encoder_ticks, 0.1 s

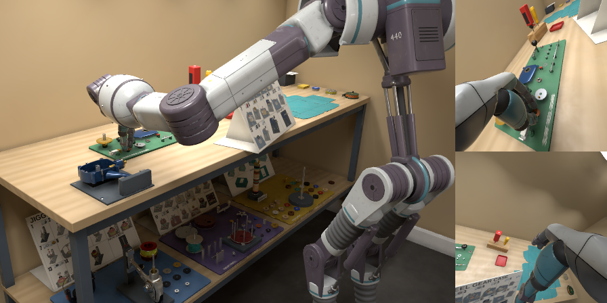R joints 119 21 -63 112 70 -114 81, 597 68 567, 0 0 -100, 100 0 0, 119, tips 21 -14 152, 30 130 154, 6 130 155. L joints -3 60 24 90 89 -61 -44, 509 678 36, -2 -3 -100, -90 43 1, 10, tips 22 -43 153, 33 -73 154, 9 -73 154. Torso joints 500. Base. Camera -923 989 584, 83 -42 -37, -44 -90 3
3407,2286,1333,3323,2847,755,2968,119,21,-14,152,30,130,154,6,130,155,2017,2734,2321,3074,3056,1351,1552,10,22,-43,153,33,-73,154,9,-73,154,500,0,0,2048

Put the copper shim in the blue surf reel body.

3407,2286,1333,3323,2846,755,2967,119,21,-14,152,30,130,154,6,130,155,2013,2731,2324,3077,3052,1354,1558,9,22,-45,153,33,-72,154,9,-72,154,500,0,0,2048
